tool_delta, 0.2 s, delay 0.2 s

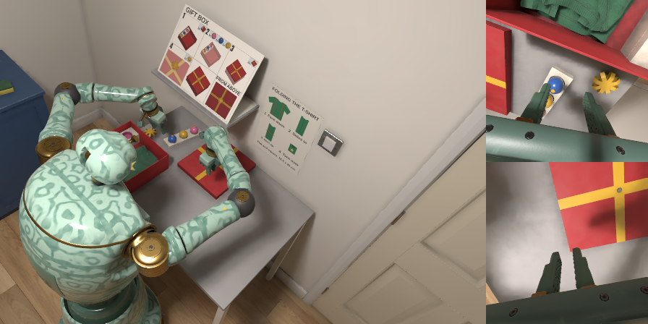R 59 1158 889, 0 100 1, 66 0 75, 19. L -187 1203 1130, 22 97 11, -80 12 59, 49. Base. Camera 2097, 13 77 63, 99 -16 0

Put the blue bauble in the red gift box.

R500500500 L484496519504495532499 B500500500
